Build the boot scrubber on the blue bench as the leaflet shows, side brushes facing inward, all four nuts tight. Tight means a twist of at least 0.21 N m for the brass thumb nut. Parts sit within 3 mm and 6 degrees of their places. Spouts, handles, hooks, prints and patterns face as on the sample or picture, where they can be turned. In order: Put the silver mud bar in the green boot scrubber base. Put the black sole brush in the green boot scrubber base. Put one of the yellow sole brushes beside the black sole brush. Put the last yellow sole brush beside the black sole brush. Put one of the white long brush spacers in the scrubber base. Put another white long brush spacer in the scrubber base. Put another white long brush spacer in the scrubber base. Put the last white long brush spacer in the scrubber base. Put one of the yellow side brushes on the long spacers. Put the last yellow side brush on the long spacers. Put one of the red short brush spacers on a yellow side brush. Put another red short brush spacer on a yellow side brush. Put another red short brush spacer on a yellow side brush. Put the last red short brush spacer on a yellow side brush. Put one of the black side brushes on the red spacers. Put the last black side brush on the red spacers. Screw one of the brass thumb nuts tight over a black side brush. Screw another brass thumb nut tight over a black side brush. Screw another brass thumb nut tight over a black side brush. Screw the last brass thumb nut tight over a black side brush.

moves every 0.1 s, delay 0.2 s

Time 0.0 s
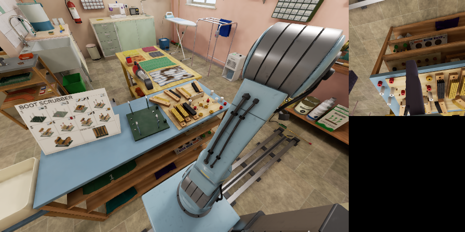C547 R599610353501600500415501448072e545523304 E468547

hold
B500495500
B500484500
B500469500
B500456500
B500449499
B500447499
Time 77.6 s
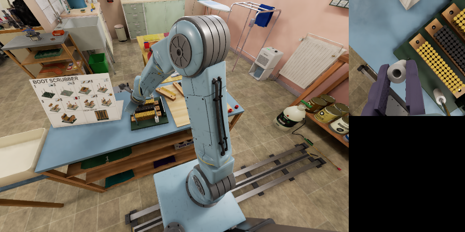C552 R442627367448584516527499596021e512528318 E481552

R500532500
R500533500
R500533500
R500532500
R500530500
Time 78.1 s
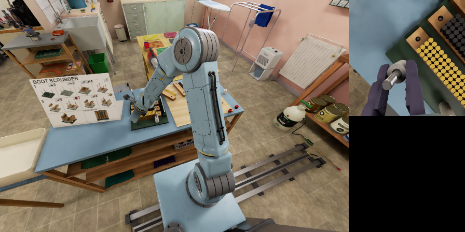C552 R442645367448584516527499596021e514537335 E481552

R500522500
R500513500
hold
R500502500
hold
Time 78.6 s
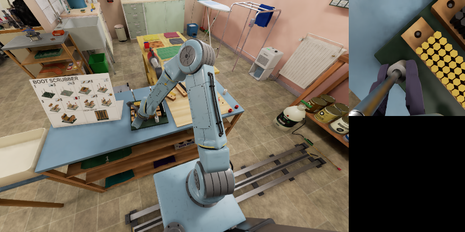C552 R442657367448584516527499596021e518550351 E481552

hold
R500500500500500500510
R500500500500500500508
hold
hold
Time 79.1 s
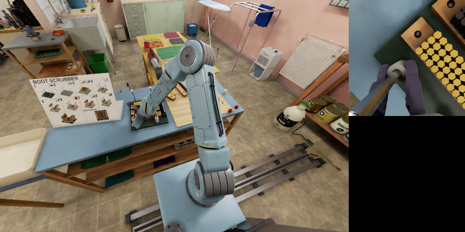C552 R442657367448584516527499596024e518550351 E481552

hold
hold
R500488501
R501474502
R500464501
R500459501
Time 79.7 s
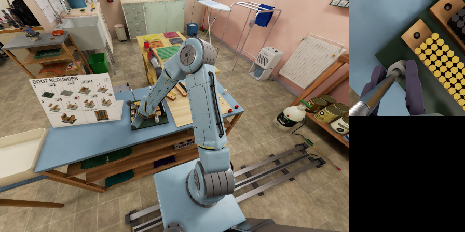C552 R442653367448584516527499596029e518548349 E481552

R500457499e487467448
R501455500e492473452
R503454502e497478456
R508455503500501500504e504481462
R523470510500503500500e513487477
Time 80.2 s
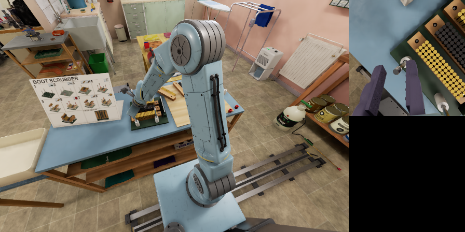C552 R442630367447584516527499596029e512531324 E481552

R539489518500505500500e519493492
R547502521500506500500e520497501
R547507520500506500500e519499505
R548510521500506500500e519501508
R548511521500506500500e518502510
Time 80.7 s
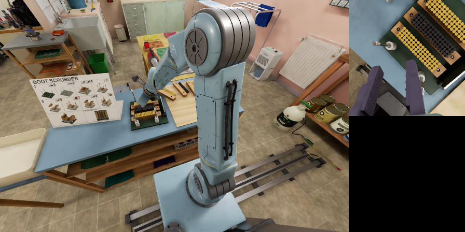C552 R460620375449583520534499594033e519524313 E481552

R548510521500506499500e518502510
R549510521500506499500e518503511
R548510521500506500500e517504511
R548510521500506500500e518506512
R548510521500506500500
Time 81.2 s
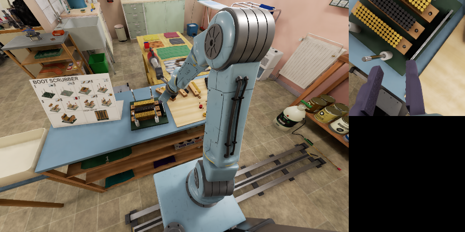C552 R487626386452584525545499589033e530525318 E481552

R548510521500506500500
R548510521500506500500
R547509521500506500500
R548509520500506500500
R548510521500506500500
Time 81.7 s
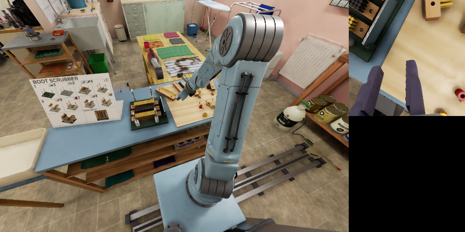C552 R514631398455584530555499584033e540529325 E481552

R548510521500506500500
R548510520500506500500
R549510520500506500500
R548509521500506500500
R548509522500506499500
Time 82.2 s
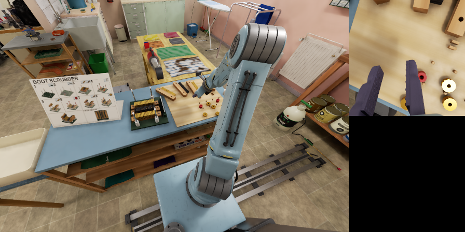C552 R541636409458584535564499577033e551535333 E481552

R548510521500506499500e523518514
R548510520500506500500
R550510521501507500500
R548509521501506500500
R548509521500506500500
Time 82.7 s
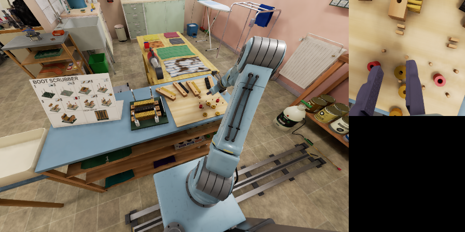C552 R568642420463584539572500569033e562545342 E481552

R550510521500506500500
R547510521500506500500
R548509521501506500500
R546509520501506500500
R536507515500505500500
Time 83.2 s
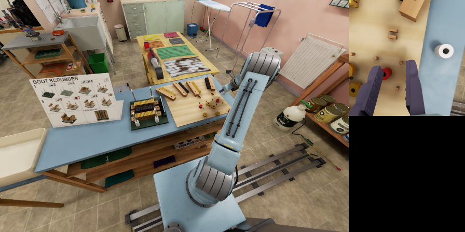C552 R595647432467584543579500561033e573559350 E481552

R526505511500504499500
R513503506
R504501502
hold
hold
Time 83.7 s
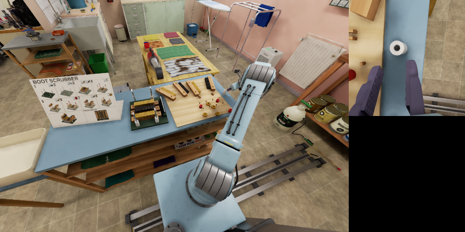C552 R609650438471584545583499555033e581572355 E481552

R493502511
R487506520
R488516517
R496522507
R498522502
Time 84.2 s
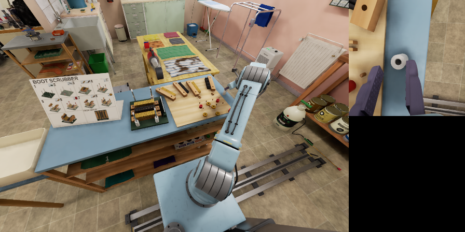C552 R606652443471584545583499555033e579575357 E481552

R498517500
R499508498
R498503498
hold
hold
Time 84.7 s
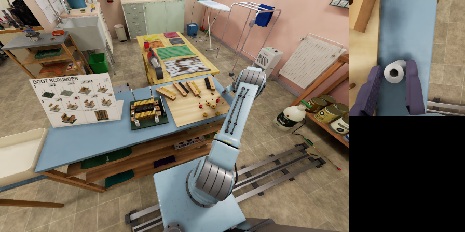C552 R605660444471584546583499555033e579580360 E481552

hold
R500500500500500500467
hold
hold
hold
hold
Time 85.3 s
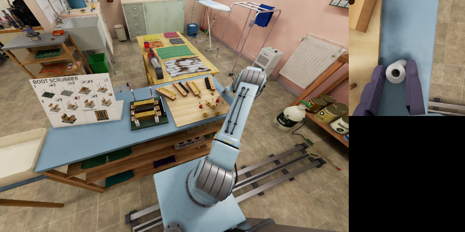C552 R604660444471584546583499555023e579580360 E481552

hold
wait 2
R500491500
R497482499
R484478497
R468479495500499500500
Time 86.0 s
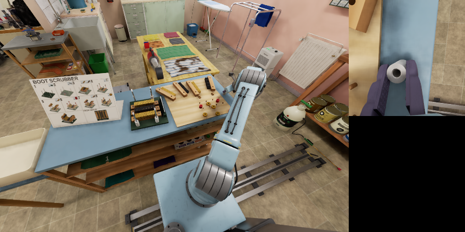C552 R604659443471584546583499555022e579579360 E481552

R456481493500498500500
R451485492
R447486492500498500500e475470490
R448486491
R449486491500498501500
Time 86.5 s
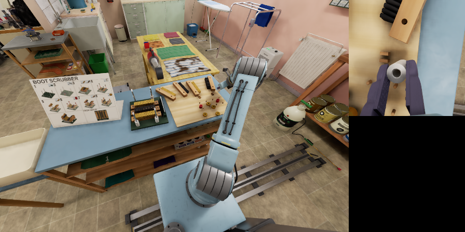C552 R586648441470584546582499557022e568564356 E481552

R448486492
R448486492499498500500
R448486492
R448486492500498500500
R449486491
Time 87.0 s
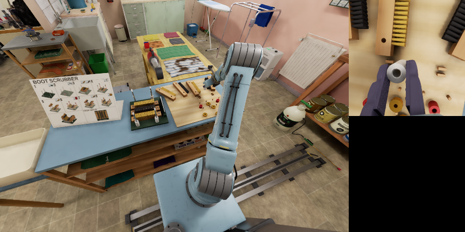C552 R558641436468584545580499559022e554551351 E481552

R449486492500498500500
R448486492
R448486492500498500500
R449486492
R448486492500498500500
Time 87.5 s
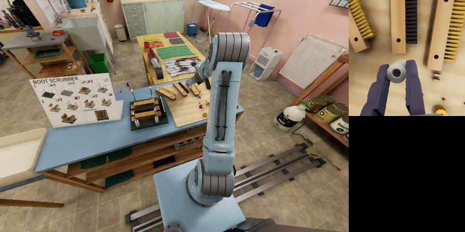C552 R529633432467584544579499562022e538542344 E481552

R447486491
R447486491500499500500
R449486492500498500500
R449486492e476497489
R449486492500498500500
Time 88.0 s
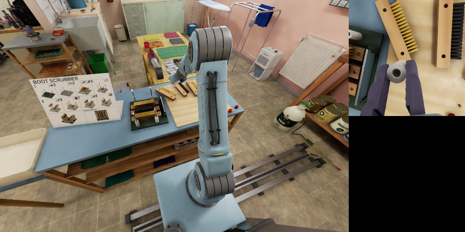C552 R500625427466583543577499564022e522538338 E481552

R448486492
R449487492500499500500
R449487492500498500500
R449486492
R448486492500498501500
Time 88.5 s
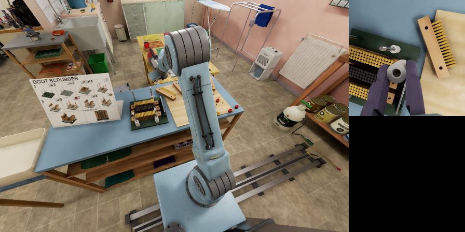C552 R472617423464583542575499566022e507537332 E481552

R448486492
R449488492500498500500
R450493492
R463511494
R477528496500499500500
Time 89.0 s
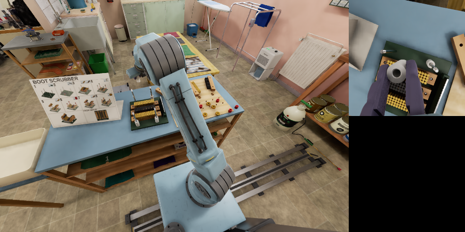C552 R446610419462583541573500569022e491541327 E481552

R489531499
R496523500
R500511500
hold
hold
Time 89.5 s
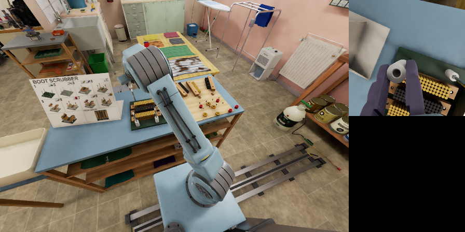C552 R431620417462583540572499570022e483547329 E481552

hold
R500502499
R500504499
R500505500
R500505500
R500507500
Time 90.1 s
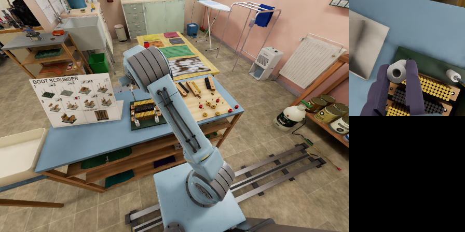C552 R431622417462583540571499570022e483547329 E481552

R500510500
R500519500
R500526500
R500532501
R500533500e501512515
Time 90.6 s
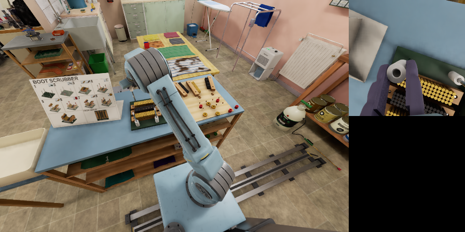C552 R431628417462583540571499570022e482549331 E481552

R500534500e502512515
R500534500e500514515
R500532500e500514515
R500530500e501514514
R501521500e501511510
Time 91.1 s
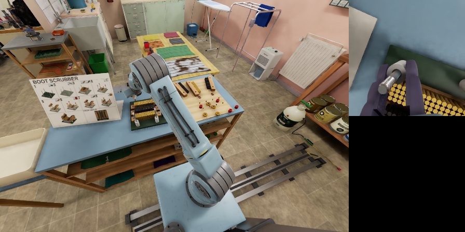C552 R431646417462583540572499570022e482556338 E481552

R500513500e501507506
R500506500e501503504
hold
hold
hold
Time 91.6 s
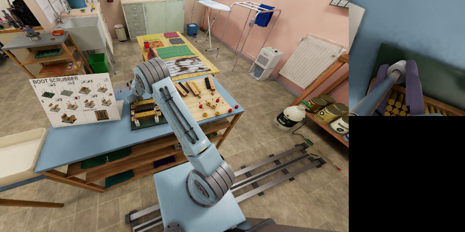C552 R431656417462583540571499570021e482561343 E481552

R500500500500500500510
R500500500500500500508
hold
hold
hold
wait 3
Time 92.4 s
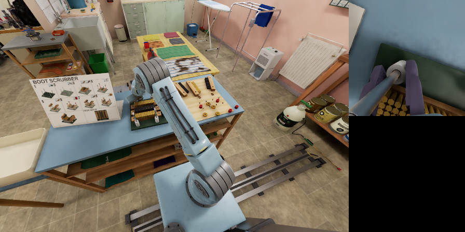C552 R431656417462583540571499570030e482561343 E481552

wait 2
R501488501
R501475501
R501464501
R501461500
R500458500
R502458501500500499500
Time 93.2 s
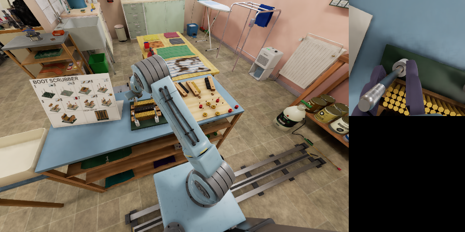C552 R431647417462583540571499570030e482557339 E481552

R513466506498500497500
R526473510495499495540
R538485515493498493540
R545494519492498492539
R548497520491497491500
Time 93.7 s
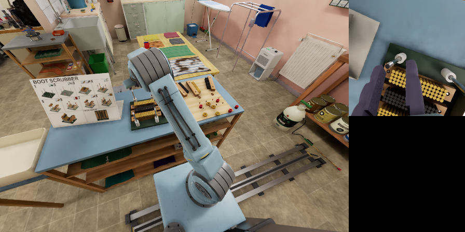C552 R437627419465586537571499571031e484549333 E481552

R548498520491497491500
R549498519491498491500
R548498519492498491500
R549497519492497490500
R549498519491497490500
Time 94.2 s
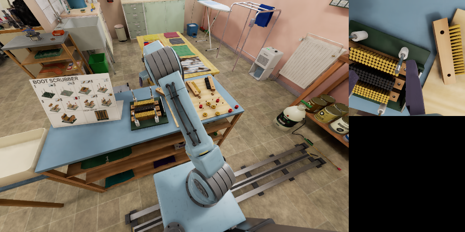C552 R463625429479596520567499574070e492553343 E481552

R548503519492498490500
R545512518493498491500
R535526514494498493500
R524540510496499495500
R511547505
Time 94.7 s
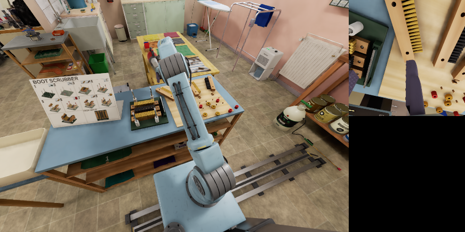C552 R489626439496600505563499577070e501564357 E481552

R503548501e500516509
R500539500500500500500
R500527500
R499513500
hold
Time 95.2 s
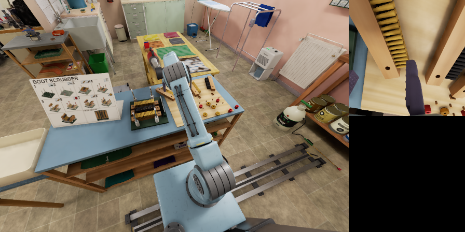C552 R496649442500600501563499578070e502575364 E481552

R500500500
hold
R499501501
R494506504
R490512507
R492518506
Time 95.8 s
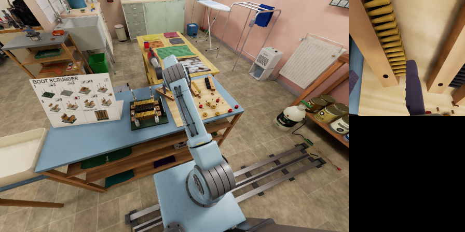C552 R495652442500600501563499578070e502577364 E481552

R497520502
R500517500
R500512499
R499506498
R498502498
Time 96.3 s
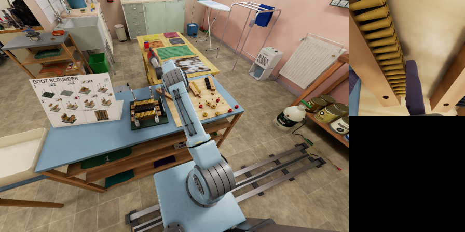C552 R493661444500600501563499578070e500584367 E481552

hold
hold
R500500500500500500460
R500500500500500500460
R500500500500500500460
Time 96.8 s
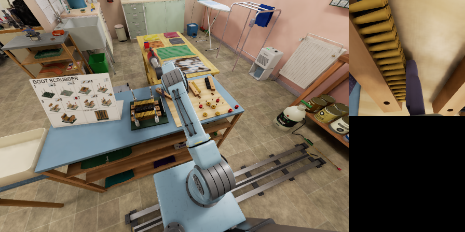C552 R492663444500600501563499578070e500584367 E481552

R500500500500500500460
R500500500500500500490
R500500500500500500490
R500500500500500500490
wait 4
R500492500
R500482500
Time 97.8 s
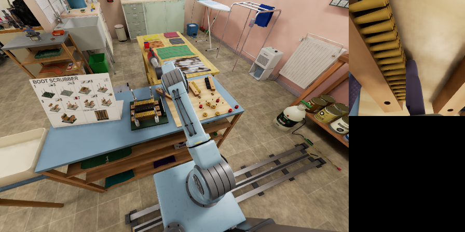C552 R492663444500600501563499578059e500584367 E481552

R500469499
R500461500
R500454500
R500450500
R500448499
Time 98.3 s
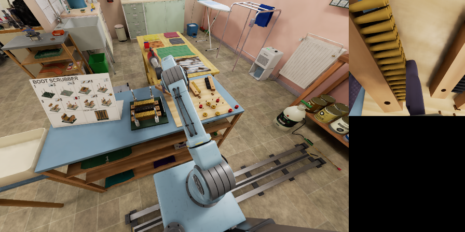C552 R492651444500600501563499578059e500579365 E481552

R499451497500499500500
R493455488500495500500
R487461476500490500500
R481475464499486500500
R478489458499483500500
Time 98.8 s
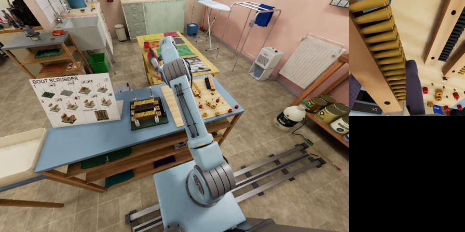C552 R491624441500600502560499580059e502568360 E481552

R476498456500482500500
R475502454500482500500
R476503455499482500500
R475504455499481500500
R475504454500481500500
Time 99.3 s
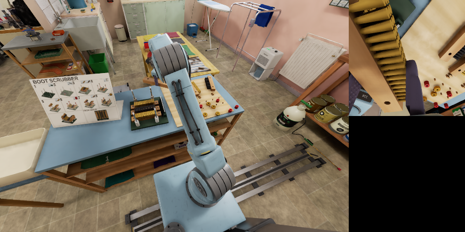C552 R479618419500600502532498595059e497548341 E481552

R476503455500482500500
R476503456499482500500
R476503456499482500500
R477505457500483500500
R480507462500485500500
